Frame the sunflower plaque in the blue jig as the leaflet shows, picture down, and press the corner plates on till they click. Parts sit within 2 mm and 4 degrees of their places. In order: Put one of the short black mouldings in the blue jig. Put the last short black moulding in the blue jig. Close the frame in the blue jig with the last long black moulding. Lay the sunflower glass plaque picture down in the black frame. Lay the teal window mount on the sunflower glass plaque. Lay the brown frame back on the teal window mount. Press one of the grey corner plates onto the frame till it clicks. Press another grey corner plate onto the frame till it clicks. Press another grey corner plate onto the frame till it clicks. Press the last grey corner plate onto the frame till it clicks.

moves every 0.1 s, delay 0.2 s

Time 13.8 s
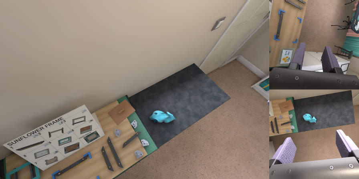C562 R592568283479585549586492551094e651541196 L391611222563576488551447432041e366567146 E494563

hold
hold
hold
hold
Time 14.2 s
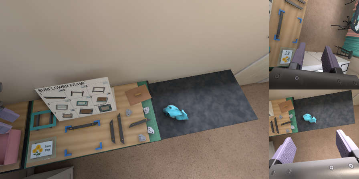C568 R603567249497585553598492519094e629540147 L394610260556576467525447419041e345566198 E509568

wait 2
L501505501501500499495
L503513501502500499500
L506524502505500498500
L509535504507500497500
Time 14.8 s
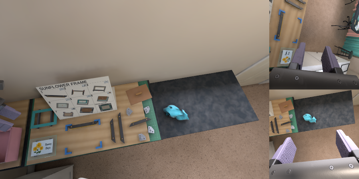C568 R604567248497585553598492518094e628540146 L394611262556576467523448418041e344566200 E510568

Re500499500 L511547505509500497500e499505509
L512556506510500497500e499507514
L513560506511500497500e498506519
Re500500500 L512562506512500497500e498506527
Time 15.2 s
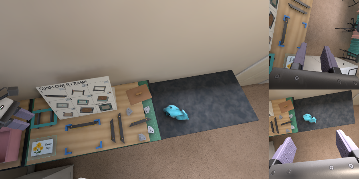C568 R604567248497585553598492518094e628540146 L398626263559577474521455413036e344566202 E510568

L511561506511500498500e499503539
L511561506511500499500e500500550
L510561506511500500500e504506558
L510562506511500500500e509516558
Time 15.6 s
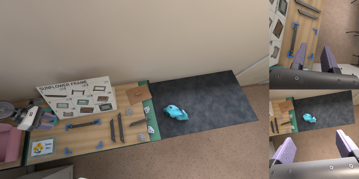C568 R604567248498585553598492518094e628540146 L403654266562577486519468407036e343569215 E510568

L510561506510500500500e514526552
L509559506509500501500e515535540
L509557504509500501500e515541526
L508554503508500501500
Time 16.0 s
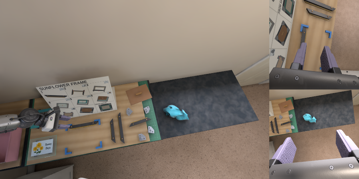C568 R604567248498585553598492518094e628540146 L408680269563578498518483403036e347575240 E510568

L507549502507500502500
L506543502506500502500
L505533502505500501500
L503522502504500501500
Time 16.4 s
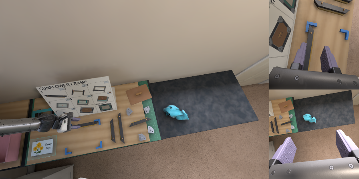C568 R604567248498585553598492518094e628540146 L412704270562578507518494402036e353594247 E510568

L501512501
hold
hold
hold
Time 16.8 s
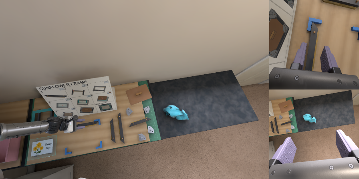C568 R604567248498585553598492518094e628540146 L413715271561579511518500402036e357605245 E510568

hold
L501509501
L501518501500501500500
L502520500
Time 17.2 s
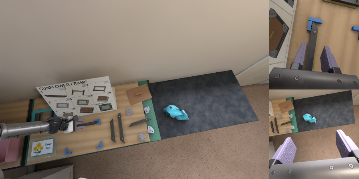C568 R604567248497585553598492518094e628540146 L413715271561579511518500402036e357605245 E510568

L500517500
L499513500
L500509500
hold
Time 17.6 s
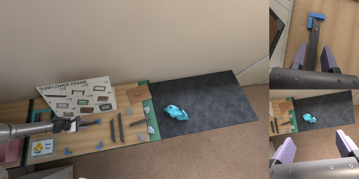C568 R604567248498585553598492518094e628540146 L414724271561579511517500401036e361611245 E510568

hold
L499500500500500500474
L499500500
hold
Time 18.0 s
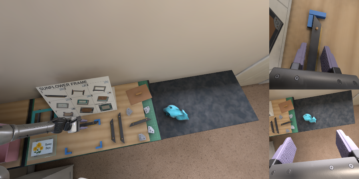C568 R604567248497585553598492518094e628540146 L414725271561579511517500401036e362613245 E510568

hold
hold
hold
hold
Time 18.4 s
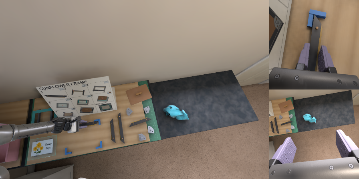C568 R604567248497585553598492518094e628540146 L413725271561579511517500401020e362613245 E510568

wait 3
L500491500
L500483500
L499486501
L500494500500499500500
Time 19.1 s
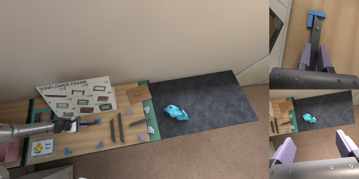C568 R604567248498585553598492518094e628540146 L414724271561579511517500401019e361612245 E510568

L501500500
L500502499
hold
L500501500
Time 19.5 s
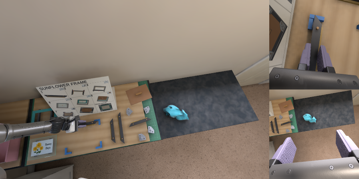C568 R604567248497585553598492518094e628540146 L413720271561579511518500402019e359609245 E510568

hold
hold
hold
L500502500
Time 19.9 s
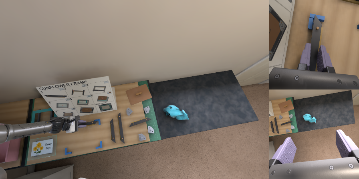C568 R604567248497585553598492518094e628540146 L413721271561579511518500402019e359610245 E510568

L500504500
L500504500
L500504500
L500504500
L500505500
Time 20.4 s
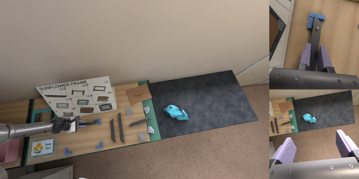C568 R604567248497585553598492518094e628540146 L413722271561579511518500402019e360611245 E510568

L500506500
L500505500500500500513
L500503500
hold
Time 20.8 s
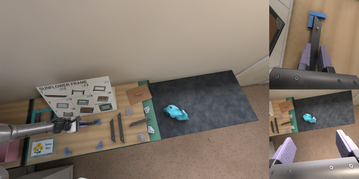C568 R604567248497585553598492518094e628540146 L413724271561579511518500402019e361613245 E510568

hold
hold
hold
hold
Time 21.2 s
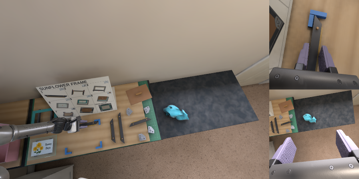C568 R604567248497585553598492518094e628540146 L413725271561579511518500402030e361613245 E510568

hold
L500490500
L501480500500500500504
L507477501
L517478501
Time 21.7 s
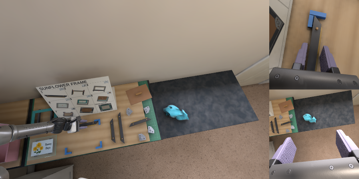C568 R604567248497585553598492518094e628540146 L414725271561579511518500402032e361612245 E510568

L532482502500499500500
L546485503500498500500
L558490504500498500500
L562494504500497501500e523514528
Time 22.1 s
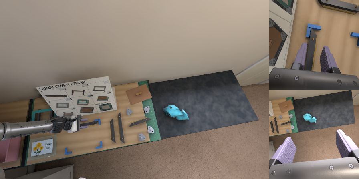C568 R604567248497585553598492518094e628540146 L421714272560579512519500402036e358606248 E510568

L564496504499497501500e528519527
L563498502499498500500e531522525
L563499503500498500500
L563501503500497501500
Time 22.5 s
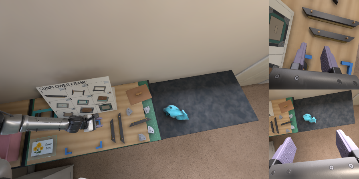C568 R604567248498585553598492518094e628540146 L447711273559580514523500403036e368612259 E510568

L564502504
L564503504500498500500
L563504504500497501500
L562505503500497501500e551523510
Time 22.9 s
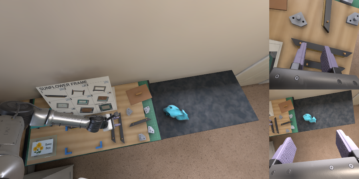C568 R604567248498585553598492518094e628540146 L475711275558580516526500403036e385622270 E510568

L558505504500498500500e549521506
L550506502500498500500
L536505502
L522503501500499500500
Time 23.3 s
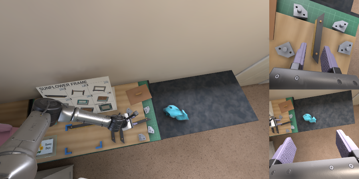C568 R604567248498585553598492518094e628540146 L499713276557580518529500404036e407632275 E510568

L509501501
L503500500
hold
hold
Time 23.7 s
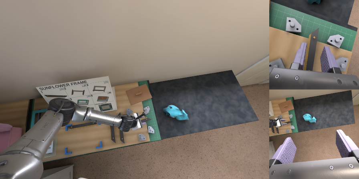C568 R604567248498585553598492518094e628540146 L513715277556581519531500405036e418635276 E510568

L499510500
L499519500
L499521499
L500518500
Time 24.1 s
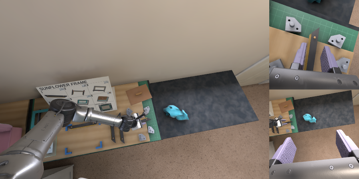C568 R604567248497585553598492518094e628540146 L513718277556581519531500405036e418636275 E510568

L500513500
L500508499
L500504500
hold
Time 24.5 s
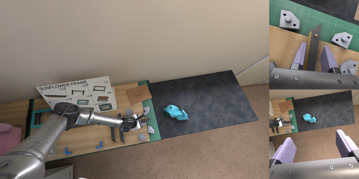C568 R604567248498585553598492518094e628540146 L513725277556580519531500405036e421639272 E510568

hold
L500500500500500500474
hold
hold
hold
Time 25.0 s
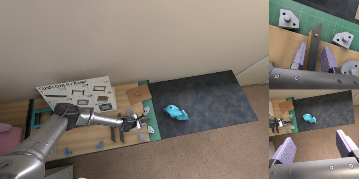C568 R604567248497585553598492518094e628540146 L513726277556580519531500405036e421640271 E510568

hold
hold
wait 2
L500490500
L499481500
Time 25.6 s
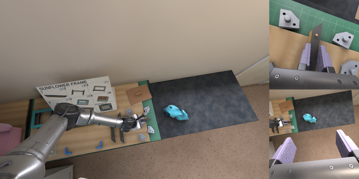C568 R604567248497585553598492518094e628540146 L513726277556580519531500405019e422640271 E510568

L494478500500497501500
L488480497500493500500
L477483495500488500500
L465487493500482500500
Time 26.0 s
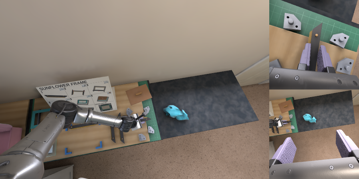C568 R604567248497585553598492518094e628540146 L512719277555581520533500406019e418637273 E510568

L453491491500475500500
L444494489500469500500
L437496488500466500500
L435497487501466500500
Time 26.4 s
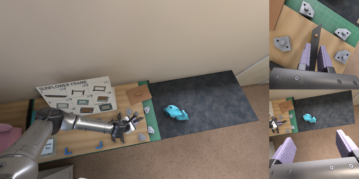C568 R604567248497585553598492518094e628540146 L498713274548581533556500417019e403639264 E510568

L434499486501465500500
L435502486500465500500
L436504486500466500500
L438505486500468500500
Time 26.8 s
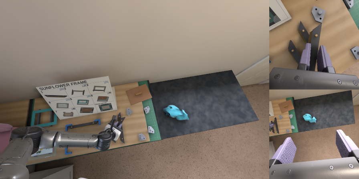C568 R604567248497585553598492518094e628540146 L470711268526581553590500456019e384638244 E510568

L447507487500472501500
L458509490500478501500
L472514493500485500500
L483517496500491500500
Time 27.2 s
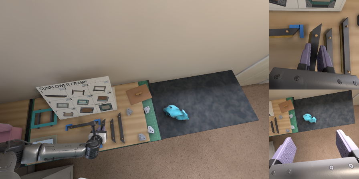C568 R604567248497585553598492518094e628540146 L444713262499581559600500502019e374634231 E510568

L493515498500496500500
L498511499
L500506500
hold
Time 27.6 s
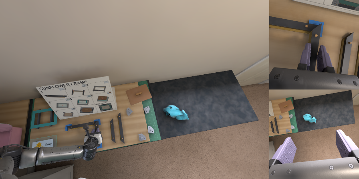C568 R604567248497585553598492518094e628540146 L435719260490581558598500518019e374634227 E510568

hold
L500500500
hold
L500499500501500501500
hold
L500501499501500500500
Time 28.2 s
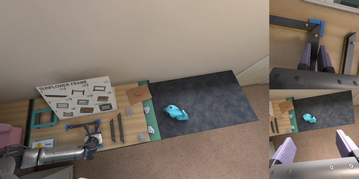C568 R604567248497585553598492518094e628540146 L435721260490581558598500518019e374635227 E510568

L499503500
L500505500
L500505500
L500505500
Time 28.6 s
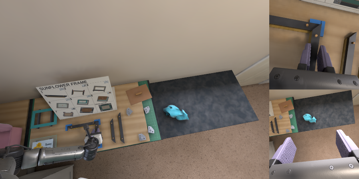C568 R604567248497585553598492518094e628540146 L435722260489580559598500518019e375635227 E510568

L500506500500500500513
hold
hold
hold
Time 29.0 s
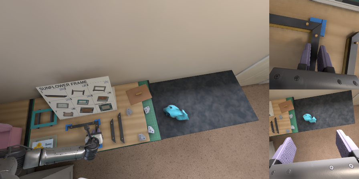C568 R604567248497585553598492518094e628540146 L435724260489580559598500518019e376636226 E510568

hold
hold
L500490500
L501481500500500500504
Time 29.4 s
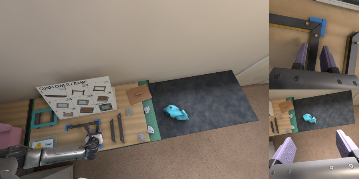C568 R604567248497585553598492518094e628540146 L435724260489580559598500518032e376637226 E510568

L506478501
L514479502
L528485505501500500500
L539492507
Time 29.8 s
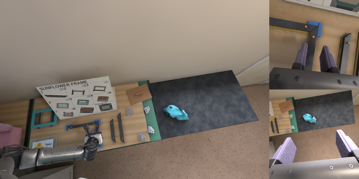C568 R604567248497585553598492518094e628540146 L437716260489580559598500518032e374634227 E510568

L545499508501500500500
L542503508501500500500
L532505505501500500500
L519504503
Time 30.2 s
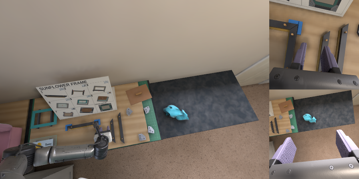C568 R604567248498585553598492518094e628540146 L453714263489579560598500518036e383641228 E510568

L508502501
hold
hold
hold
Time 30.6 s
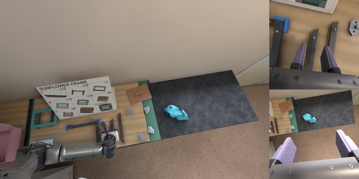C568 R604567248498585553598492518094e628540146 L461715265489579561598500518036e391647229 E510568

L499510500
L499519500
L500521499
L501518499
L500513500
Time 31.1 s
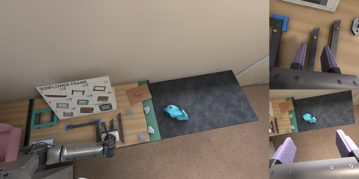C568 R604567248497585553598492518094e628540146 L460719265489579561598500518036e392647228 E510568

L500508500
hold
L500501500
L500500500500500500474
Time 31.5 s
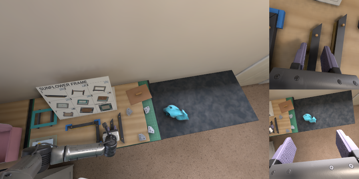C568 R604567248497585553598492518094e628540146 L460725265489579561598500518036e395649228 E510568

hold
L500500500
hold
hold
hold
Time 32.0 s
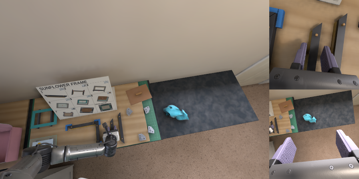C568 R604567248497585553598492518094e628540146 L461725265489579561598500518031e395649228 E510568

hold
hold
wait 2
L500491500
L499482500500501500500
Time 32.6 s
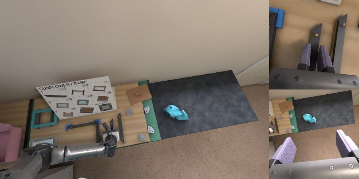C568 R604567248497585553598492518094e628540146 L460725265489579561598500518019e395649228 E510568

L496479500500505500500
L493480499500510500500
L487483497500518500500
L480487496500527500500
